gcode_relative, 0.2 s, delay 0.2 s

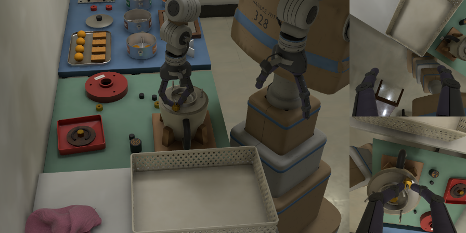R 385 -118 184, 1 0 -100, 91 -42 0, 12, tips 0 -15 146, 0 14 146. L 331 223 381, 0 0 -100, 0 -100 0, 126, tips 0 75 146, 0 -74 147. Base. Camera 1102 774 1103, -47 -59 -65, -78 63 0

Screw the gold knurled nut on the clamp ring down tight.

T1 G91 G1 X0.3 Y-0.3 Z-0.2 A-0.2 B-0.2 C-25.2 S0.0
T1 M100 (thumb) 0.0 10.2 -4.2
T1 M100 (index) 0.0 -13.1 -6.2
T2 G91 G1 X0.3 Y-0.4 Z-0.1
